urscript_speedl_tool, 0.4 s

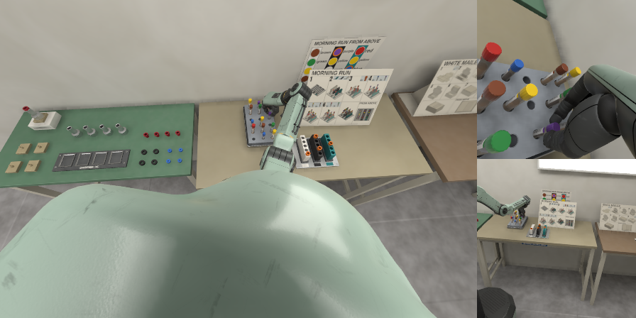R 176 764 653, 11 98 14, -79 0 62, 2, tips 19 41 149, 21 72 150, 8 53 89, -13 49 79. Base. Camera 853, 0 90 43, 100 0 0

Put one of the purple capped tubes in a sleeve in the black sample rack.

speedl(in_tool([-0.005, 0.000, -0.024, 0.00, 0.00, 0.00]), a=5)
rq_move(255)
set_thumb([0.000, 0.000, 0.000])
set_index([0.000, 0.000, 0.000])
set_middle([0.000, 0.000, -0.006])
set_ring([0.000, 0.000, -0.006])
set_base([0.000, 0.000, 0.000])
